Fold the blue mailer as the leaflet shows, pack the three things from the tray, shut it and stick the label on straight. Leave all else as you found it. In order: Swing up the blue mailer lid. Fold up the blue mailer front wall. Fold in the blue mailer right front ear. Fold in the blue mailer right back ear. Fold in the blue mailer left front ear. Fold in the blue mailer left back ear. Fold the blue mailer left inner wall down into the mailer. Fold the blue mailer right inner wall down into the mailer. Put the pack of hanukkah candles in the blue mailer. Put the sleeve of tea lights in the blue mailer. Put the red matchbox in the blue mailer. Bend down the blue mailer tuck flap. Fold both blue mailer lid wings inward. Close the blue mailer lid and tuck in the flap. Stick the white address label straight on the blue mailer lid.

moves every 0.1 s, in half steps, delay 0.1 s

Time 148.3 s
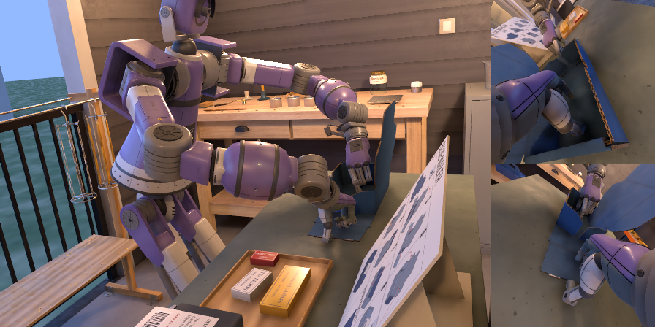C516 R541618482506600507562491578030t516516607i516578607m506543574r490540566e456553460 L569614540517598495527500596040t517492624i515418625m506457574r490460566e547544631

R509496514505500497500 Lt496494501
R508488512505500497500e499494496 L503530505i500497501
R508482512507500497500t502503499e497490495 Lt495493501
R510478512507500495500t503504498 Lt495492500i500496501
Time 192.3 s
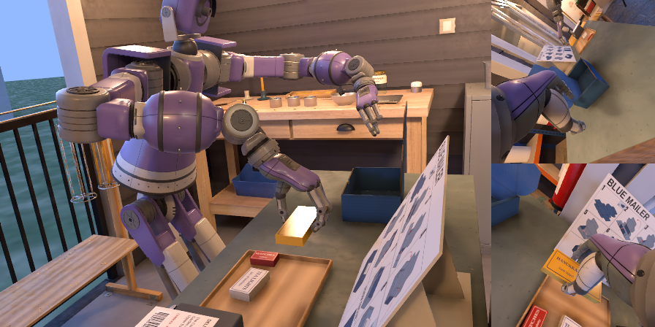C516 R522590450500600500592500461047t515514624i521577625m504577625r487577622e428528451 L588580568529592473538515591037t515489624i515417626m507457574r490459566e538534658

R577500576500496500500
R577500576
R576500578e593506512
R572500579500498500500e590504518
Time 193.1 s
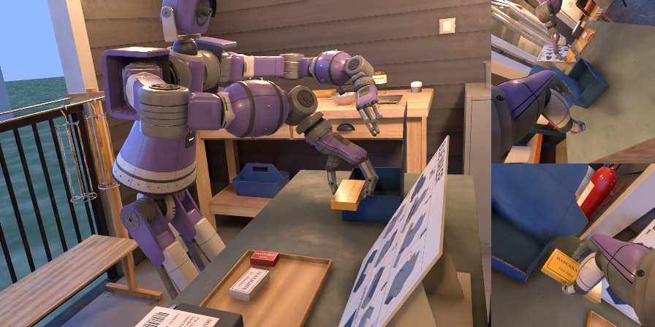C516 R552590484499600500593501464047t515514624i521577625m504577625r487577622e465532458 L588580568529592473538515591037t515489624i515417626m507457574r490459566e538534658

R553500592e579506544
R550502596498500498500t499514499r500497499e578508550
R550500596e577508556
R550502596e573506561
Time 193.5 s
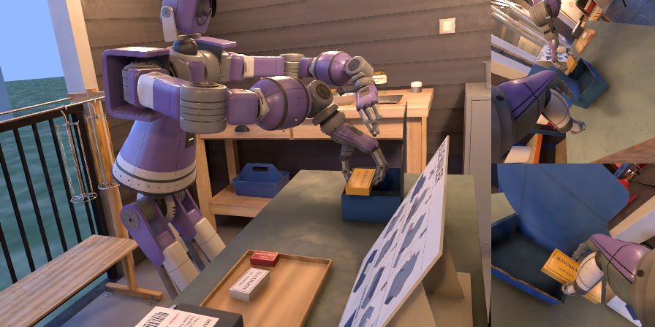C516 R563590504500600500593500464047t515514625i521576625m504577625r487576622e481534469 L588580568529592473538515591037t515489624i515417626m507457574r490459566e538534658

R548502589
R531498559
R511500518
L498500498
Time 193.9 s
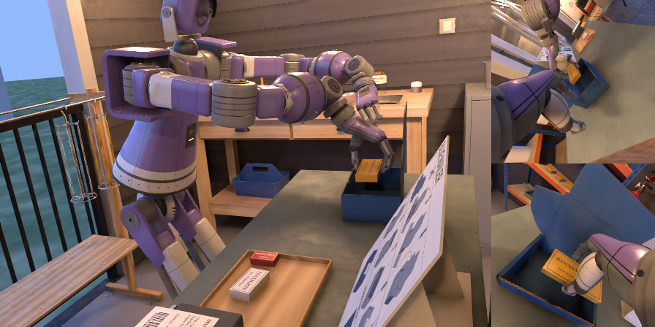C516 R571591519500600500593500464047t515514625i521576625m504577625r487576621e491535478 L588580569529592473538515591037t515489624i515417626m507457574r490459566e538534658

hold
R500504500
R504532501
R506564499
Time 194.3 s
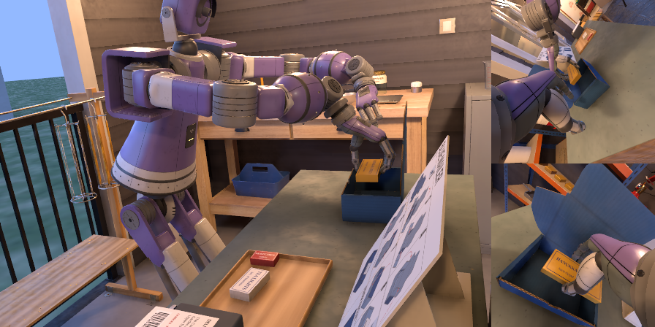C516 R571592518500600500593500464047t515514625i521576625m504577625r487576621e491536478 L588580568529592473538515591037t515489624i515417626m507457574r490459566e538534658

R507582497
R507578497e501536515
R502570498e501530515
R502556500e500526512
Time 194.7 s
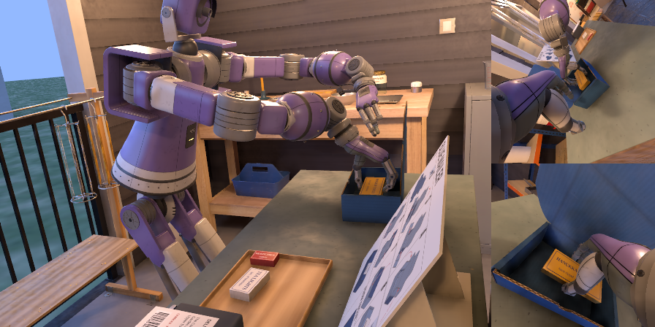C516 R573608518500600500593500464047t515514625i521576625m504577625r487576621e491544481 L588580568529592473538515591037t515489624i515417626m507457574r490459566e538534658

R500536502
R500512500
hold
hold
Rt500507499i500496500m500498500r500499500
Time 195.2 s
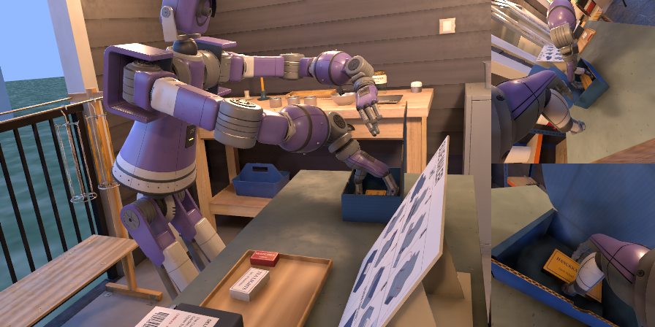C516 R573613518500600500593500464047t515514625i521576625m504577625r487576621e491546482 L588580568529592473538515591037t515489624i515417626m507457574r490459566e538534658

R500502500t501500500i500499500m500499500r500499500
Rt500499500i500501500m500501500r500501500
Rt500499500i500502500m500502500r500502500
Rt500498500i500503500m500503500r500503500
Rt500497500i500503500m500503500r500503500
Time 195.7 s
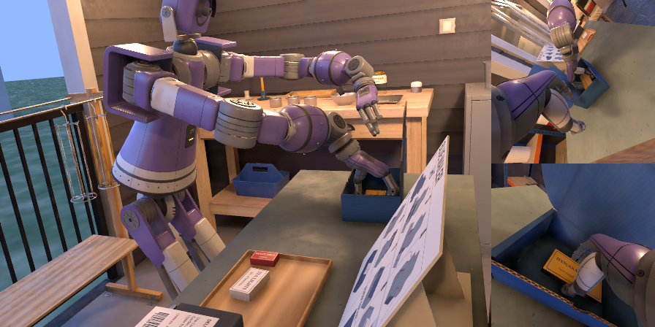C516 R573614518500600500593500464051t515512625i521579625m504579625r487578622e491546482 L588580568529592473538515591037t515489624i515417626m507457574r490459566e538534658

Rt500494500i500506500m500506500r500507500
hold
Rt500495500
Rt500496499
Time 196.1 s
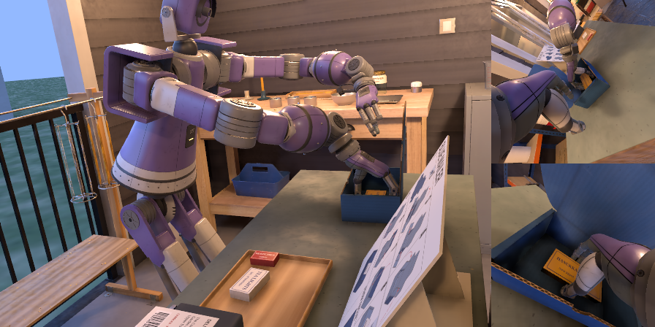C516 R573614518500600500593500464061t515508625i521584625m504584625r487585622e491547482 L588580568529592473538515591037t515489624i515417626m507457574r490459566e538534658

Rm500502500
Rt500499499
Rt500502500
Rt500503500m501502500
hold
R498482500i500501500
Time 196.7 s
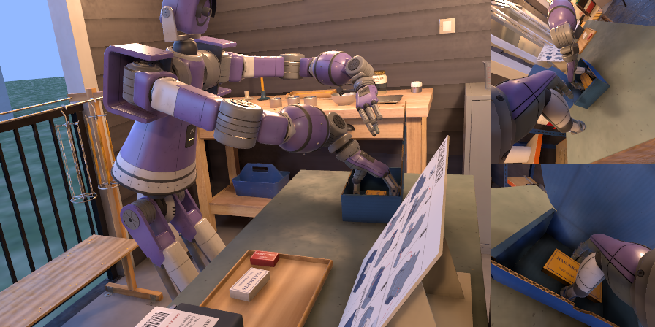C516 R573614518500600500593500464062t515508624i521585625m504585625r487585622e491547482 L588580568529592473538515591037t515489624i515417626m507457574r490459566e538534658

R496448499m500501500
R493420495m499500500
R486414487e489452471
R479424473m500499500e481452464
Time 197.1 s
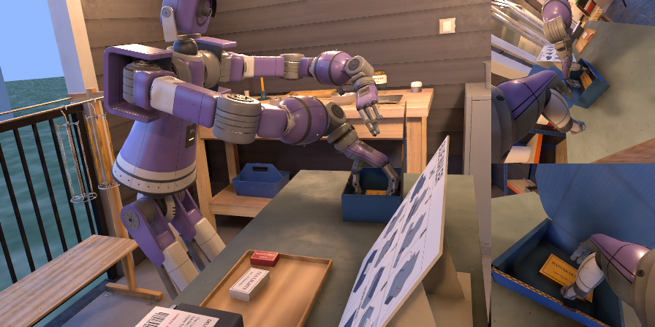C516 R571602518501600500593499464062t515508624i521585625m504586625r487585622e489540478 L588580568529592473538515591037t515489624i515417625m507457574r490459566e538534658

R472434456
R463454440
R459470431
R453486419
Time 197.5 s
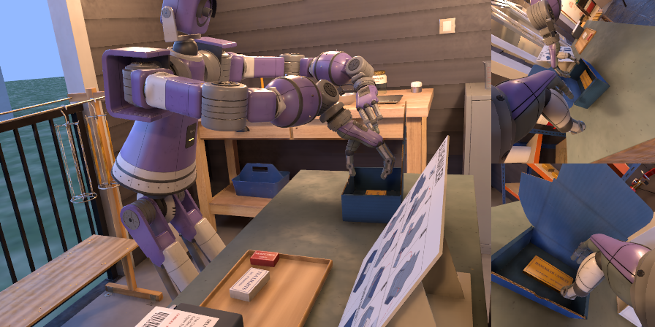C516 R565590508501600500593499464062t515508624i521586625m504585625r487585622e480534468 L588580568529592473538515591037t515489624i515417626m507457574r490459566e538534658

R452496415e428488451
R446500410e422488452
R444500411502502502500e421490458
R437504414502504502500e420494464
